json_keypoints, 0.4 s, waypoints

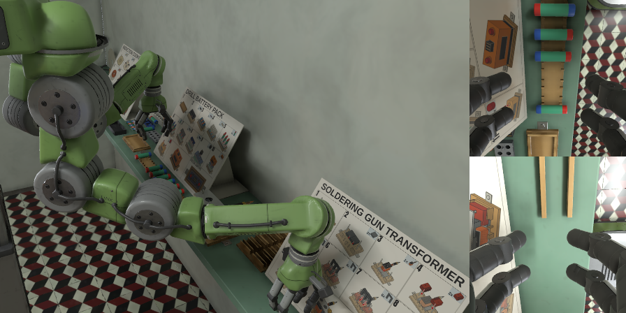R 443 -452 69, 0 1 -100, -100 0 0, 36, tips 18 -26 147, 18 25 147, -18 26 147, -18 -25 147. L 442 368 154, 0 0 -100, -100 1 0, 66, tips 18 41 146, 18 -41 146, -18 -41 146, -18 41 147. Base. Camera -44 -915 787, 49 74 -47, 85 -52 6
{"right": {"points": [443.1, -453.1, 188.8, 470.8, -451.6, 68.7, 414.9, -451.8, 68.8], "thumb": [18.4, -26.5, 146.7], "index": [18.4, 25.3, 146.5], "middle": [-18.4, 25.5, 146.5], "ring": [-18.4, -25.3, 146.7]}, "left": {"points": [441.9, 368.0, 274.4, 399.3, 368.7, 154.3, 485.0, 367.9, 154.5], "thumb": [18.4, 41.0, 146.4], "index": [18.4, -40.7, 146.3], "middle": [-18.4, -40.9, 146.3], "ring": [-18.4, 40.9, 146.7]}, "base": [0.0, 0.0, 0.000]}

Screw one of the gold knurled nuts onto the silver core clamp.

{"right": {"points": [435.5, -541.2, 178.8, 463.1, -540.9, 58.7, 407.1, -540.6, 58.9], "thumb": [18.4, -26.3, 146.7], "index": [18.4, 25.6, 147.1], "middle": [-18.4, 26.3, 147.1], "ring": [-18.4, -25.9, 146.8]}, "left": {"points": [440.5, 366.7, 274.5, 398.2, 368.9, 154.1, 484.7, 368.4, 154.9], "thumb": [18.4, 41.0, 146.3], "index": [18.4, -41.4, 146.3], "middle": [-18.4, -41.3, 146.3], "ring": [-18.4, 41.3, 146.8]}, "base": [0.0, -0.5, 0.000]}
